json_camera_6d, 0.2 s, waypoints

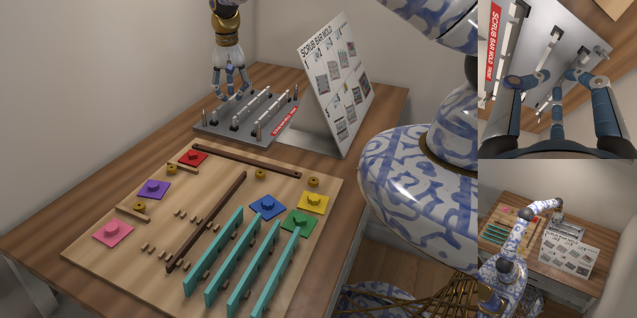R -22 -187 981, 5 78 62, -90 -24 37, 28, tips 0 -22 147, 19 11 147, -19 11 146. Base. Camera 522, -2 -81 -59
{"arm": {"position": [-0.022, -0.187, 0.981], "rotation": [-0.439, 0.574, -0.691, -0.897, -0.235, 0.374], "gripper": 0.028, "thumb": [0.000, -0.022, 0.147], "index": [0.019, 0.011, 0.147], "middle": [-0.019, 0.011, 0.146]}, "base": [0.000, 0.000, 0.000]}

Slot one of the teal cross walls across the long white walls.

{"arm": {"position": [-0.022, -0.156, 0.939], "rotation": [-0.445, 0.568, -0.693, -0.894, -0.235, 0.382], "gripper": 0.027, "thumb": [0.000, -0.022, 0.147], "index": [0.019, 0.011, 0.147], "middle": [-0.019, 0.011, 0.146]}, "base": [0.000, 0.000, 0.000]}
